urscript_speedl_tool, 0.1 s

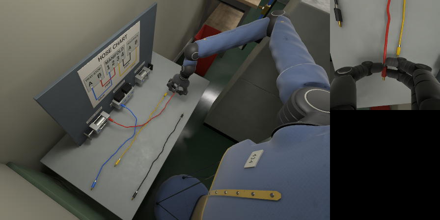R 211 938 692, -8 99 11, -87 -13 48, 4, tips 0 -15 157, 15 9 160, -15 14 160. Base. Camera 1011, 13 86 49, 99 -15 0

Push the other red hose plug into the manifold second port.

speedl(in_tool([0.160, 0.124, -0.052, -0.64, -0.38, -1.04]), a=5)
rq_move(255)
set_thumb([0.000, 0.020, -0.010])
set_index([0.000, -0.020, -0.009])
set_middle([0.000, -0.010, -0.009])
set_base([0.001, 0.000, 0.01])
